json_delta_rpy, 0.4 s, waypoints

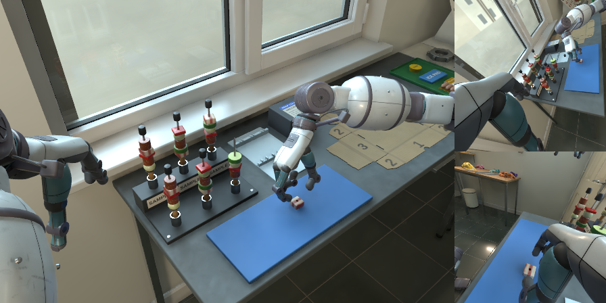R 564 -106 849, -33 9 -94, 25 97 0, 32, tips 24 22 137, 24 95 138, 9 55 92. L 693 384 1117, 0 0 -100, -54 84 0, 119, tips 22 14 152, 30 -130 154, 6 -130 154. Base. Camera 207 548 1576, 53 -57 -62, -75 -66 -3

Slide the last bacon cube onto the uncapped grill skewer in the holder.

{"right": {"position": {"x": 0.7, "y": 8.0, "z": -28.6}, "rotation": {"roll": 0.0, "pitch": 0.0, "yaw": 0.5}, "grip": 0.21, "thumb": {"thumb_x": 0.0, "thumb_y": 5.0, "thumb_z": -3.0}, "index": {"index_x": 1.3, "index_y": -6.1, "index_z": -2.8}, "middle": {"middle_x": 0.0, "middle_y": 0.0, "middle_z": 0.1}}, "left": {"position": {"x": -0.1, "y": 0.0, "z": 0.1}}, "base": {"forward": -0.1, "left": 0.1, "turn_left": 0.0}}
